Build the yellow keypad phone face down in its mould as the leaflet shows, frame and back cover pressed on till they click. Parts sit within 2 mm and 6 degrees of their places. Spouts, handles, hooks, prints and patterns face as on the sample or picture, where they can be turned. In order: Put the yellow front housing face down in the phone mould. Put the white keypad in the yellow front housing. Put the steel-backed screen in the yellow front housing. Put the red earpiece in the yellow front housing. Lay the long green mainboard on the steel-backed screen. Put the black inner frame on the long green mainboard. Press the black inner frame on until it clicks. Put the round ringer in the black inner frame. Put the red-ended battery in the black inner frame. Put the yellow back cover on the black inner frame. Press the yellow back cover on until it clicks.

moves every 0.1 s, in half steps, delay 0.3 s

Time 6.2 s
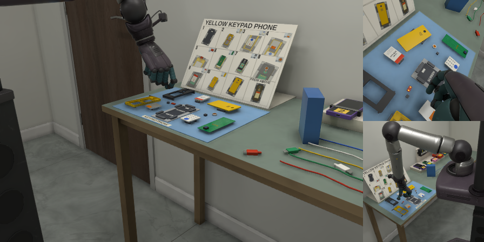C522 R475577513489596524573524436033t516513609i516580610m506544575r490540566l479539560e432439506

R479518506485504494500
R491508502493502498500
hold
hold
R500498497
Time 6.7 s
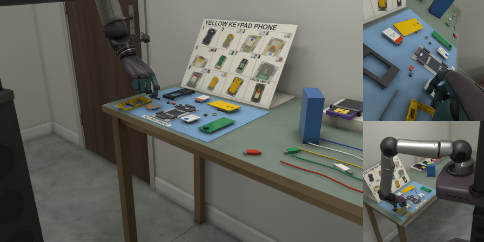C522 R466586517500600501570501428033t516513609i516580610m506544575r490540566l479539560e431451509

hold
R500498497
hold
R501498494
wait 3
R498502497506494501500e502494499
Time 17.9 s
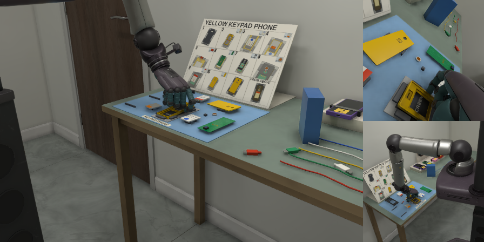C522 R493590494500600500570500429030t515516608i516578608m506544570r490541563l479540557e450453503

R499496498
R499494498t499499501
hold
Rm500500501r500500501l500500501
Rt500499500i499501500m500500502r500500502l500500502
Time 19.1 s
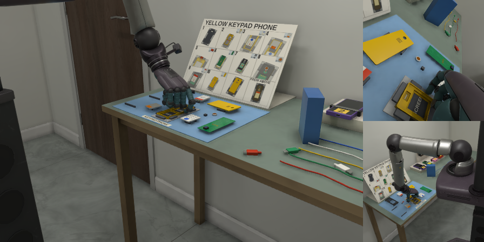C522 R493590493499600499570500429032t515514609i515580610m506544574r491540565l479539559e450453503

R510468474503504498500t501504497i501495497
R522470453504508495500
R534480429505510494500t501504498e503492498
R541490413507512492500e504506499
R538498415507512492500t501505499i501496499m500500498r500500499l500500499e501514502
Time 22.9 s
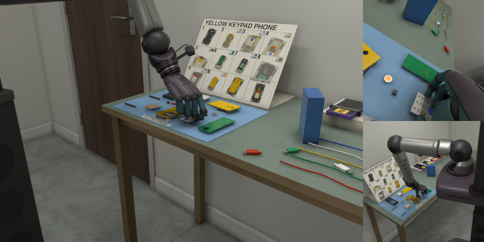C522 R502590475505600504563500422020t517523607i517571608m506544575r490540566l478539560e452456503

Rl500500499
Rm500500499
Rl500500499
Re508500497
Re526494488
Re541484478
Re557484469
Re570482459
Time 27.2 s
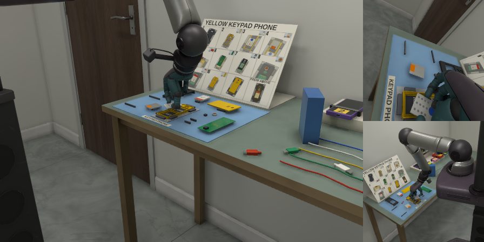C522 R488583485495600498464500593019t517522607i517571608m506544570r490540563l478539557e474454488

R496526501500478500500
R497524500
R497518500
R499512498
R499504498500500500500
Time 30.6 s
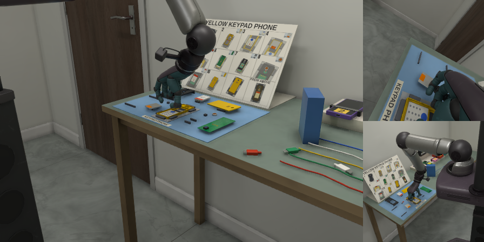C522 R484584489490599496451499587027t516517607i516576608m506544574r490540566l479539559e471456491

R476500528499590498500e486480508
R476500528499590498500e475486517
R476502528499590498500e462492526
R476502528499590498500
R478500530498590497500
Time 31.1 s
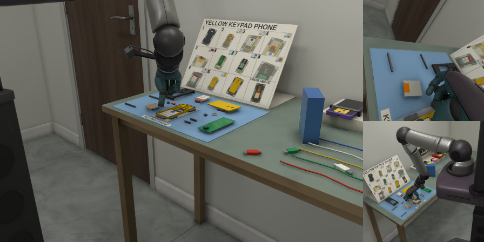C522 R480584495491600502506499600028t516517607i516576608m506544574r490540566l479539559e471450490

R480500526498584497500
R480500523498574497500
R487500515499556498500
R490500510499538498500
hold
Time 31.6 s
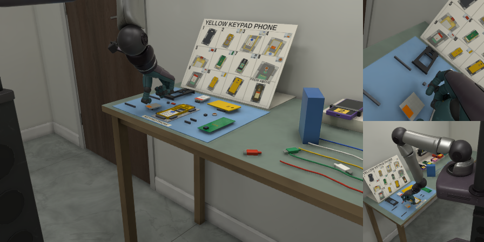C522 R475584502494600505569500572028t516517607i516576608m506544574r490540566l479539559e459448498

R498500501500510500500
hold
hold
hold
R500510497
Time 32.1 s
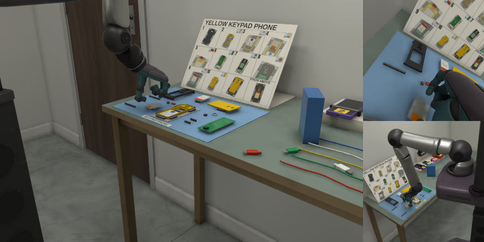C522 R473585504496600506583500555028t516517607i516576608m506544574r490540566l479539559e454448501

R500522497
R500528497
R502526499
R502518499
hold
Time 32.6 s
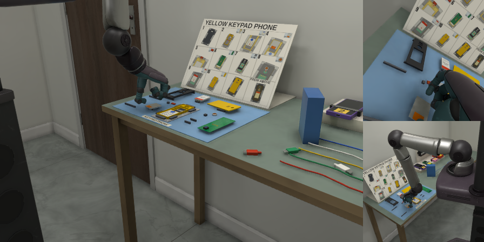C522 R473587504496600506584500555028t516517607i516576608m506544574r490540566l479539559e454451501

R500504500
hold
Rt501505500i501495500
hold
Ri501495500
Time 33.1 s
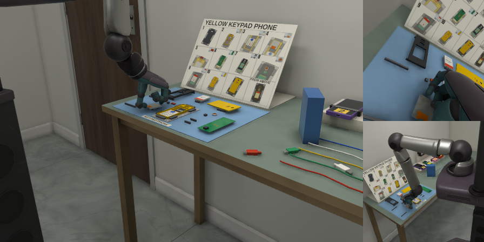C522 R473590504496600506584500555028t516517607i516576608m506544574r490540566l479539559e455453501

Rt500498500i500499500
Rt500499499i500498499m500500499r500500499l500500499
Rm500500498r500500498l500500498
Rt500501499m500500497
Rt500501500i500499500r500500498
Rl500500499
Rm500500499
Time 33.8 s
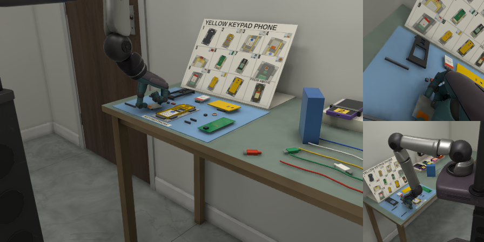C522 R473590504496600506584500555023t516519606i517571607m506544573r490540564l479539558e454453501

hold
R500496497
R500492497
R500482497
R503472498
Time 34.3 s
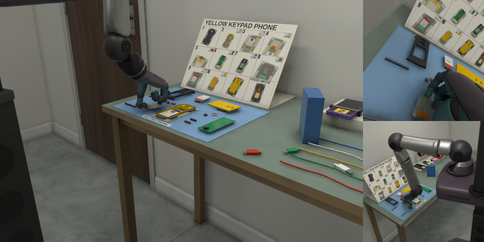C522 R473590504496600506584500555023t517520607i517572607m506544570r490540563l478539557e454453501

R514466495500496497500
R532468486500490497500
R556476475502482499500
R583486464500478500500
R592498459500476500500
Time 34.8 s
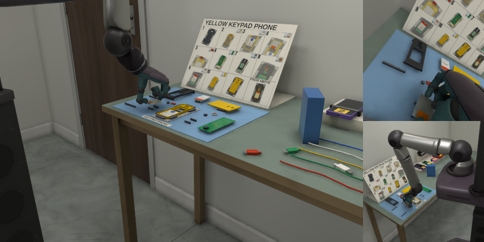C522 R475585503497600506582499557023t517520606i517572608m506544570r490540563l478539557e455448500

R588506463500476500500
R566516472500482500500
R539524482500488500500
R518528491
R506524495
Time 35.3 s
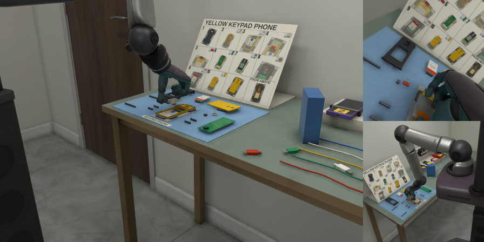C522 R490584497496600505573499568023t517520606i517572608m506544570r490540563l478539557e468447492

R502516499
hold
hold
hold
R499498498507500502500
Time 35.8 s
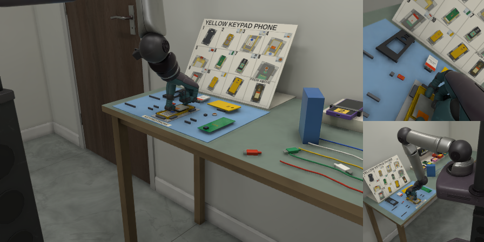C522 R494589495496600505571499571023t517520606i517572608m506544570r490540563l478539557e473453489

R499498498511498504500
hold
R500500497t500501500i500498500
R500500500503500500500i500499500
Rt500499500i500501500
Rt499497500i500503500
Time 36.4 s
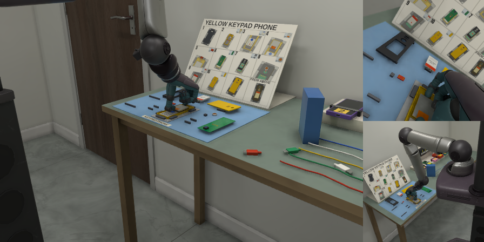C522 R494589495494599509570498571023t517520606i517572608m506544570r490540563l478539557e475453487

hold
Rt500499500i500503500m500500502r500500501l500500501
Rm500500503r500500502l500500502
Rt500501500m500500503
Rr500500502
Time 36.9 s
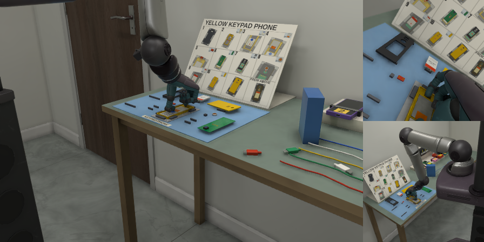C522 R494589496494599510570497571026t516517607i517574608m506544570r490540563l478539557e476454486

Rm500500501l501500501
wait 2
R499494498
R499490498
R497480502
R496474511t501506500i500494500
R490476530497498500500t502512500i501488500
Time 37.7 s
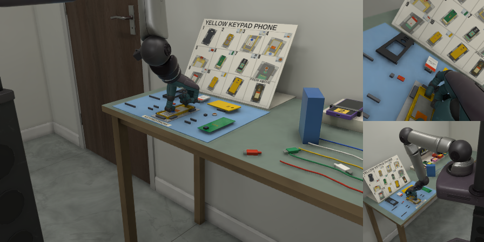C522 R494589496494599510570497571026t516518607i517576608m506544574r490540566l479539559e476453486

R485484549496494501500i501488500
R480494569494492499500i501495500
R480502576494492499500i501495500
R482504565494494499500t500504500
R487504545496496498500t499497498i500495498
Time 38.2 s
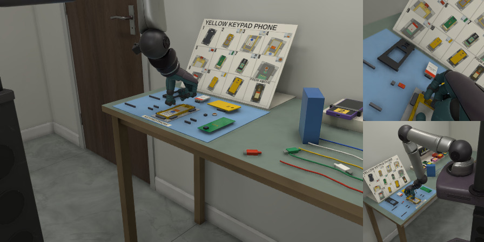C522 R492585501494599508569498572010t518529607i518564608m506544574r490540566l479539559e472448489

R493502523t500506495i502489494m500500498r500500498l500500498
Rt500502499i500499499m500500501r500500501l500500501
R498500501t501507498i501495498m500500499r500500499l500500499
Rt500500502i499505503m500500501r500500501l500500501
Rt500499502
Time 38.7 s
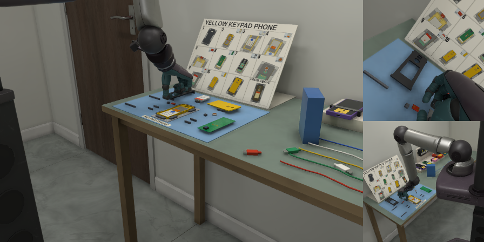C522 R489586512494600505566500575001t517533604i519555605m506544573r490540565l479539558e466448494

hold
R500506500
R500518500
R500526500
R499526498
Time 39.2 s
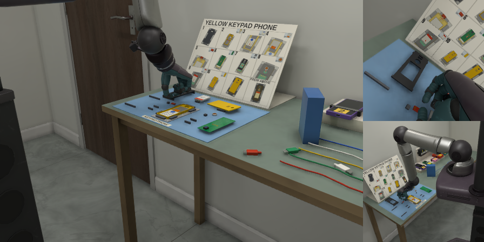C522 R489586512495600505566500575001t518535606i518559607m506543574r490540566l478539559e466448494

R499520498
R499514498
hold
hold
hold
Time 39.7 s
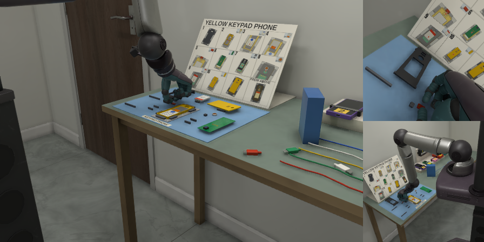C522 R489590512494600505566500575002t518535606i518559608m506543574r490540566l478539559e466453494

Rt500505500i500496500
hold
Ri501495500
Rt500498500i500499500
Rt500499499i500499499m500500499r500500499l501500499
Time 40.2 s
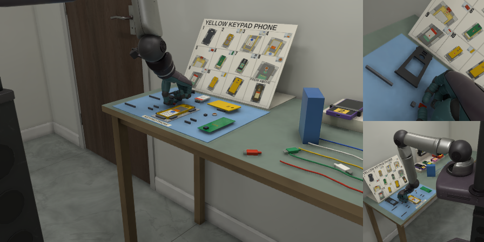C522 R489591512495600505566500575000t518538606i518557608m506543574r490540566l478539559e466454494

Rt500501499i500498499m500500498r500500498l501500498
Rm500500497r500500497
Rl500500498
hold
Rm500500499r500501499
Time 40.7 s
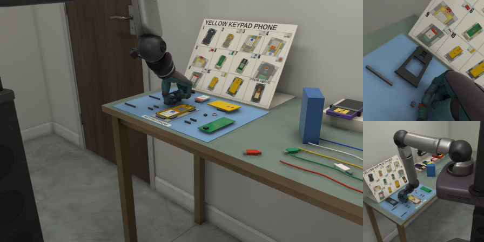C522 R489591512495600505566500575000t518537606i519556608m506544572r490540565l479539558e466454494

hold
R502496499
R502490499
R500480497
R500466497e493468500
R507460490498502501500
R515462481498506501500
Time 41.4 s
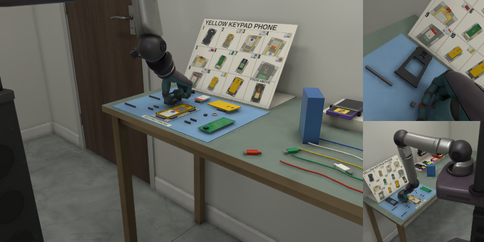C522 R489591512495600505566500575000t518537607i519556608m507544570r490541563l479539557e466452494

R529474465498510501500
R541486448498512501500
R547496443498512501500
R544506446497512502500
R534514459498510501500
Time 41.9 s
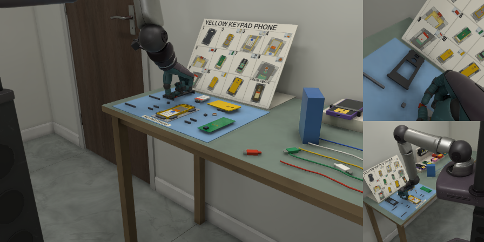C522 R491584510494600505568501573000t518537607i519556608m507544570r490541563l479539557e467446493

R520522474498508501500
R510524487
R504520495
R500514497
hold
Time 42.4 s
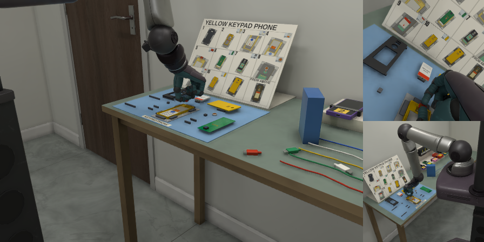C522 R500586500493600504574502567000t518537607i519556608m507544570r490541563l479539557e474448488

hold
hold
R497498500498500504500
R497500500495500506500
R500498500
Rt500501499
